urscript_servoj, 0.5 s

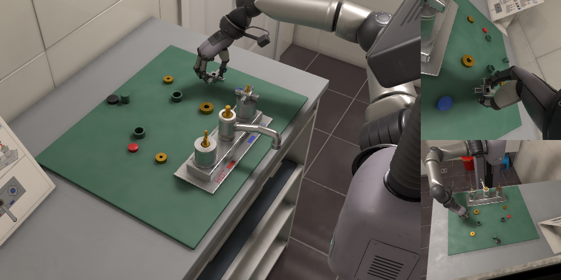R joints 134 76 44 81 -53 -62 -50, 503 -376 49, 0 0 -100, 73 69 0, 25, tips 13 19 105, 20 56 105, 5 57 106, -9 35 48. Torso joints 612. Camera 148 544 815, 26 -66 -71, -93 -37 1
servoj([2.3300, 1.3209, 0.7680, 1.4086, -0.9169, -1.0868, -0.8712])
rq_move(176)
set_thumb([0.013, 0.019, 0.105])
set_index([0.020, 0.056, 0.105])
set_middle([0.005, 0.057, 0.106])
set_ring([-0.009, 0.035, 0.048])
set_torso([0.612])

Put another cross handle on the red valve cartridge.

servoj([2.3735, 1.3392, 0.7734, 1.4750, -0.9625, -1.0976, -0.7985])
rq_move(224)
set_thumb([0.014, 0.034, 0.101])
set_index([0.019, 0.050, 0.104])
set_middle([0.005, 0.049, 0.103])
set_ring([-0.009, 0.036, 0.047])
